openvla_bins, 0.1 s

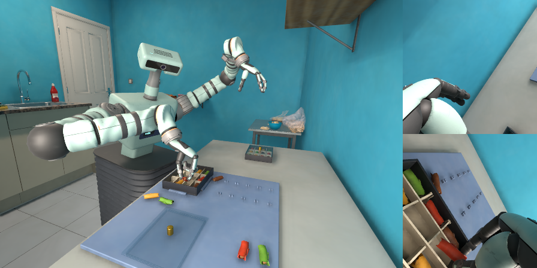R -48 131 603, -10 100 2, 94 10 -33, 4, tips 13 27 104, 14 49 106, 6 37 57. L 209 -187 826, -2 97 24, -82 -15 55, 81, tips 13 10 103, 18 -89 104, 3 -90 105. Camera 329, 2 -97 -24

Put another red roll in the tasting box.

128 131 129 128 128 128 0 128 128 128 128 128 128 128 128 128 128 128 128 128 128 128 255 128 128 128 128 128 128 128 128 128
